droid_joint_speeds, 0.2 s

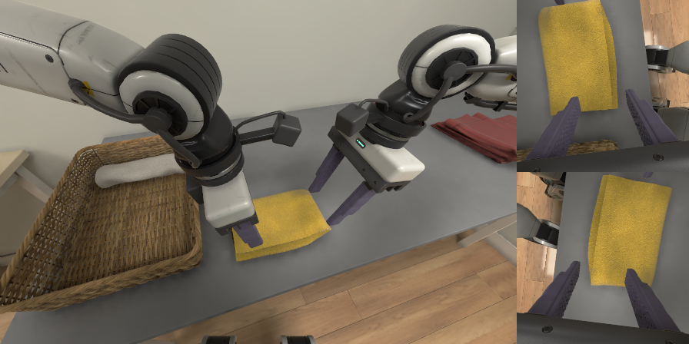R joints 114 50 -100 121 -68 78 -37, 368 -134 922, 0 21 -98, 96 27 5, 67. L joints 124 25 -104 125 -71 65 20, 326 17 922, 11 -18 -98, -96 -28 -5, 67. Torso joints 264. Base. Head 0 46. Camera 151 0 1234, 70 0 -72, 0 -100 0

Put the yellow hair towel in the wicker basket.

[-0.22, 0.10, -0.13, 0.21, -0.37, -0.25, 0.06, 0.48, -0.12, -0.14, -0.22, 0.19, -0.48, -0.23, 0.33, 0.48, 0.000, 0.000, 0.000, 0.00, 0.00, 0.00]
